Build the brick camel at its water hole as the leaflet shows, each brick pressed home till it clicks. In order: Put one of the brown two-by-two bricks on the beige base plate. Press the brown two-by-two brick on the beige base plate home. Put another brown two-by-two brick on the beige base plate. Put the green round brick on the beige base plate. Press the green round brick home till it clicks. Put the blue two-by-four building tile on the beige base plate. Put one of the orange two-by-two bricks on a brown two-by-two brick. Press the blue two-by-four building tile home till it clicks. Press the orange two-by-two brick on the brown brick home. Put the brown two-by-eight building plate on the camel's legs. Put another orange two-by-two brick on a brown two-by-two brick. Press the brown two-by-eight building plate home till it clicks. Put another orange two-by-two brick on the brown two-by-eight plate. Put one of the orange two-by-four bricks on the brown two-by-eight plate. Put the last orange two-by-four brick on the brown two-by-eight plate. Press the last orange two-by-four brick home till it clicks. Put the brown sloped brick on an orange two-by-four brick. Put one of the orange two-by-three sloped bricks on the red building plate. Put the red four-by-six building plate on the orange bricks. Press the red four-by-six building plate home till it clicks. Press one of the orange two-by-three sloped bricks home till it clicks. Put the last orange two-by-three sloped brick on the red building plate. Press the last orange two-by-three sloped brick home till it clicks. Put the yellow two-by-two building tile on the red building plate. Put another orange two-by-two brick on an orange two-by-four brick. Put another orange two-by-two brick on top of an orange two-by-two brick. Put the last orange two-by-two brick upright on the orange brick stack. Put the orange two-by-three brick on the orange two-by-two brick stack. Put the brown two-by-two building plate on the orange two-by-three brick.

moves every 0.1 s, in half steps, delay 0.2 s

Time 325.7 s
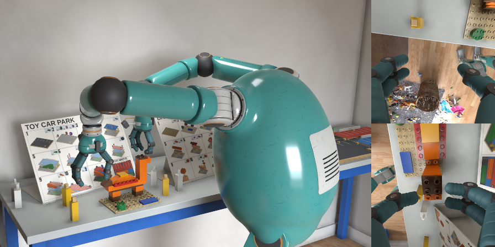C514 R469634675499600500441499581049t500466633i512532635m488531634e525556722 L432640607500600500580499560075t500547646i512455646m488455647e456558540

R583494566m500504502e569482573
R583496566e573484566
R583502566500500497500 L501502498
R582498568
R582502568
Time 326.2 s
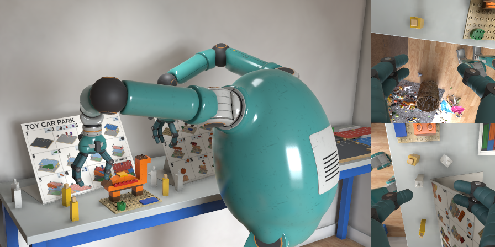C514 R492632693499600500441500581059t500462637i512537638m488538638e545551742 L432640607500600500580499560075t500547646i512455646m488455647e456558540

R583502566t500499500
R581500565e595488537
R580500566
R580500566
R581502565
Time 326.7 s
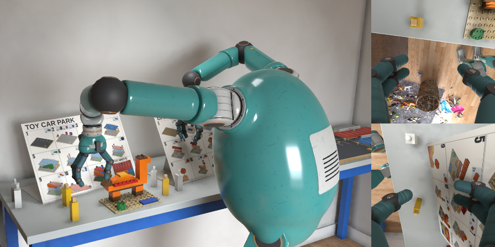C514 R512632710499600500441500580059t500461637i512537638m488538638e572549754 L432640607500600500580499560075t500547646i512455646m488455647e456558540

R577500564
R571500559
R554500544
R536500529
R517502514
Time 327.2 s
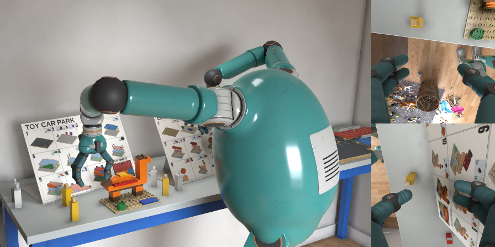C514 R533632727499600500441500581060t500461637i512537638m488538638e599550757 L433640607500600500580499560075t500547646i512455646m488455647e456558540

hold
hold
hold
R500498500
hold
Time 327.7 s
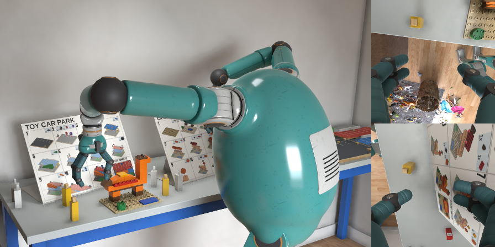C514 R536633730500600500441500580060t500461637i512537638m488538638e602550756 L432640607500600500580500560075t500547646i512455646m488455647e456558540

R500500500
hold
hold
hold
hold
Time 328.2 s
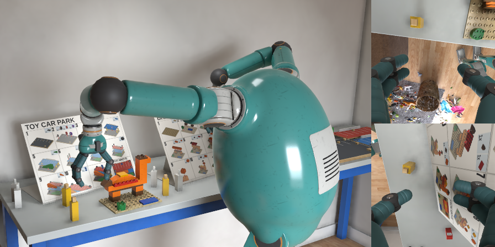C514 R536632730500600500441500581060t500461637i512537638m488538638e602550756 L432640607500600500580500560075t500547646i512455646m488455647e456558540

hold
hold
hold
hold
hold
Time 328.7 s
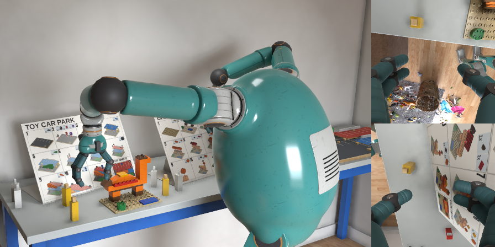C514 R536632730500600500441500581060t500461637i512537638m488538638e602550756 L432640607500600500580500560075t500547646i512455646m488455647e456558540

done
